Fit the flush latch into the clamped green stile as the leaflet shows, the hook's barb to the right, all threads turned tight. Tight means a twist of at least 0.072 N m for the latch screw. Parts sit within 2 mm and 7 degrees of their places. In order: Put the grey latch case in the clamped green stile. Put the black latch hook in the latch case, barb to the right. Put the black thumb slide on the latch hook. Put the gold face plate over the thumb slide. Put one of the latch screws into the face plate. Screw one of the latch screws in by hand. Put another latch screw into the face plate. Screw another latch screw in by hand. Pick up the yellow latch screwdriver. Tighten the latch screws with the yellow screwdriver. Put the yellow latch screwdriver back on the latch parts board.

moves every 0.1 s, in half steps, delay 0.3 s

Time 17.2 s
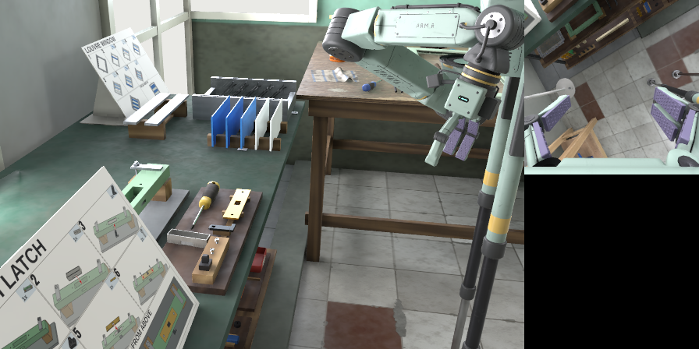C524 R585596481472596497560520578120e550553555

hold
B501502501
B502506504
B505511509
B507517513
B509522517
B511527521
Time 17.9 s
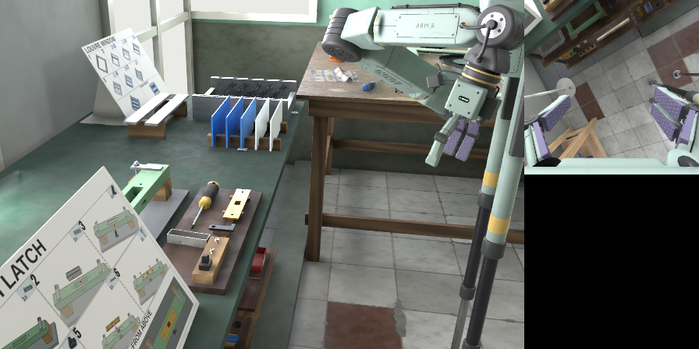C524 R585596479472596497559520578120e549553554

B513531525
B514536528
B515539529
B516540530
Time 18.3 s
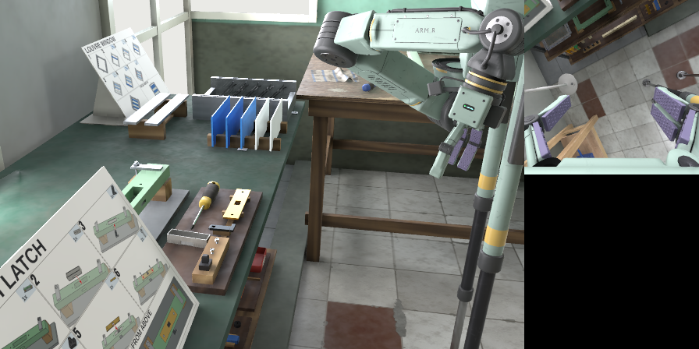C524 R582596466472596495555520581120e543553540

B517541532
B517543534
B517544534
B516542532
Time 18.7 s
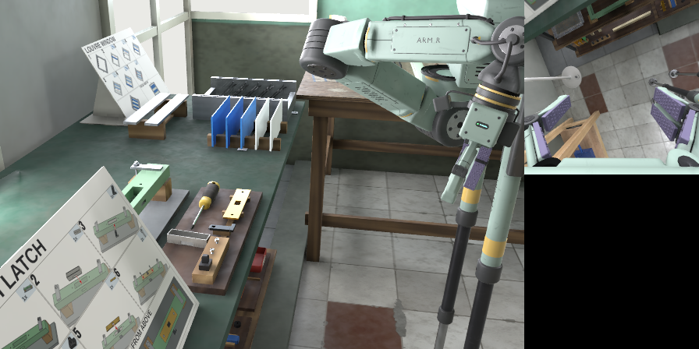C524 R579596444473596493548520586120e534553515

B516541531
B515539530
B514535528
B513531524
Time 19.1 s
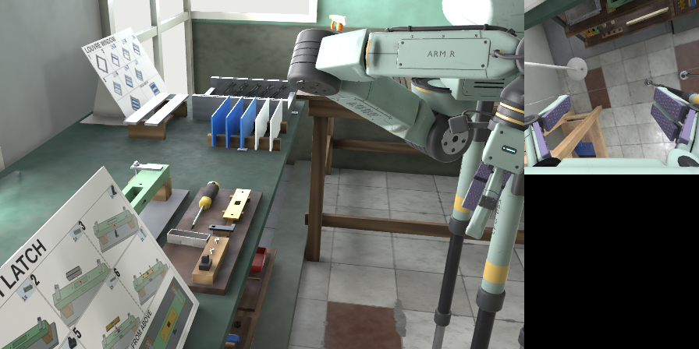C524 R578596419474596491539519590120e527553485

B511527521
B509522517
B507517514
B505512509
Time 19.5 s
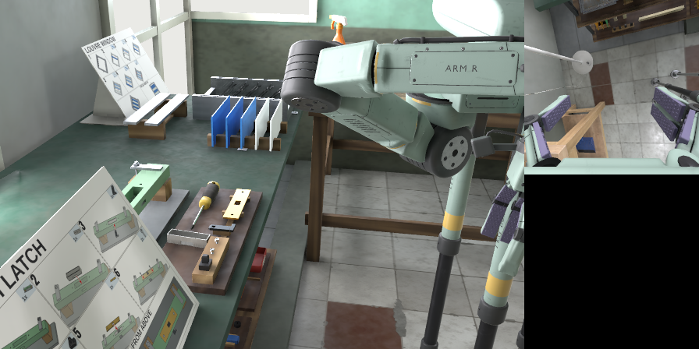C524 R579596399475596489532519593120e522553460

B503506505
hold
hold
hold
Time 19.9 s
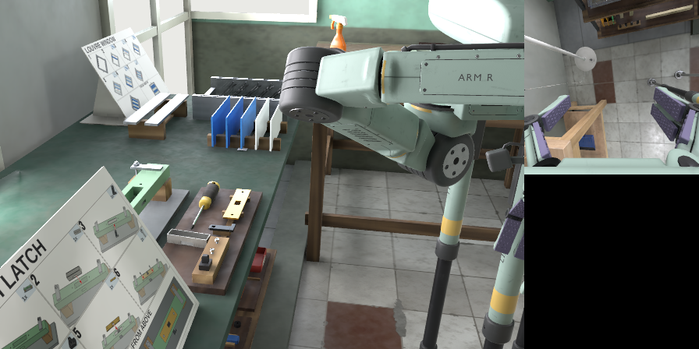C524 R580596390475596488528519594120e521553447

hold
hold
R467508530494524496460
R435514563490548490460
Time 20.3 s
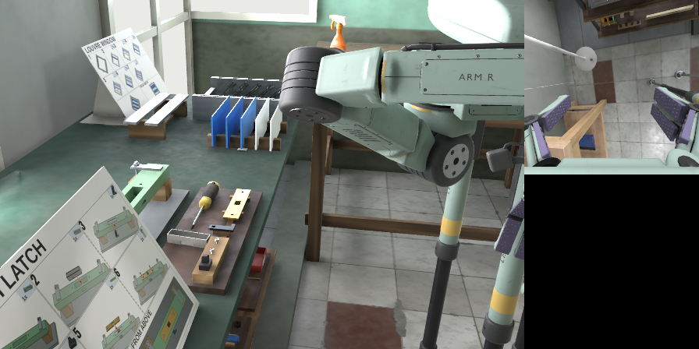C524 R580596390475596487528520594120e521553446

R418518576489556487460
R418518576489558487460e443518613
R420520574490560490460e452518618
R418518576492560490460e460522622
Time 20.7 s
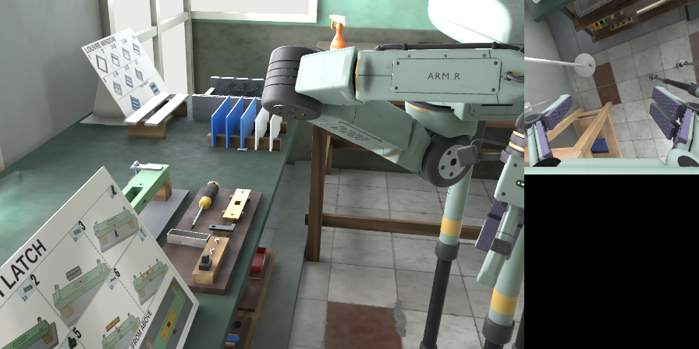C524 R574598396476596488544522587117e515554454

R418518576493560488460
R418518576492560490460
R418520576494560490464
R420520574494560490500
